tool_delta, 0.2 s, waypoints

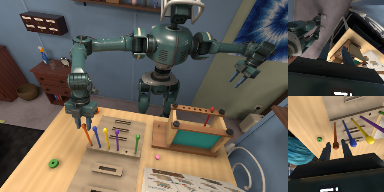R -215 507 320, -4 96 -26, 99 0 -14, 34. L 561 425 605, -20 98 -4, 22 1 -97, 39. Base. Camera 719, 6 69 72, 100 -9 0

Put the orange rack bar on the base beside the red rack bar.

R500500499500500500466 B500500500
